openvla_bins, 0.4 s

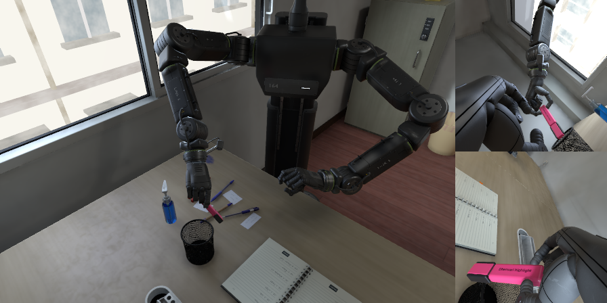R -65 142 810, -3 90 44, 25 44 -86, 10, tips 13 23 91, 15 54 92, 5 38 52, -9 36 47, -18 36 43. L 161 109 884, -83 54 16, 54 68 50, 13, tips 14 -22 91, 14 -57 92, 5 -37 63, -9 -34 55, -18 -33 50. Camera 774, -4 -81 -59

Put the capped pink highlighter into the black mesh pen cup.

113 133 113 121 85 158 0 128 128 128 128 128 128 128 128 128 128 128 128 128 128 128 128 128 128 128 128 128 40 128 128 128 128 128 128 128 128 128 128 128 128 128 128 128
